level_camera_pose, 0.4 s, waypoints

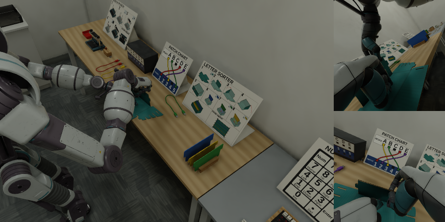R -144 967 1127, -5 98 18, 85 -5 53, 0, tips 22 54 131, 27 73 135, 8 55 80. L -199 1038 1117, 55 83 -6, -83 55 9, 0, tips 30 -54 100, 25 -64 155, 8 -55 93. Base. Camera 1052, 0 70 71, 100 0 0
R464742532495598518585495553000t500500500i500500500m500500500 L450760529555583494417555509000t500500500i500500500m500500500 B500500500

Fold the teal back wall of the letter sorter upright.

R465744532494598517585496553000t506516491i504482489m500500499 L451763529554584494416554509000i499496500
